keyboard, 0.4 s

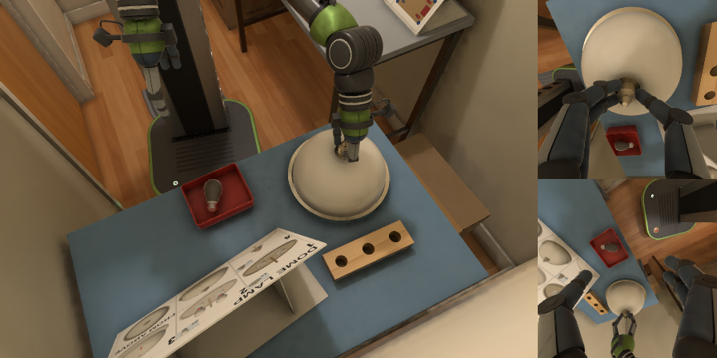R -217 538 481, 0 100 0, -3 0 100, 100, tips 0 -59 146, 12 58 147, -12 58 147. L 131 718 450, -1 100 7, 14 7 -99, 18, tips 0 19 146, 12 -16 147, -12 -17 147. Base. Camera 868, -5 89 46, 100 5 0

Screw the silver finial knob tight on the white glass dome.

L> f1 e10 x18 thumb 0 -24 -13 index 0 17 -8 middle 0 18 -7
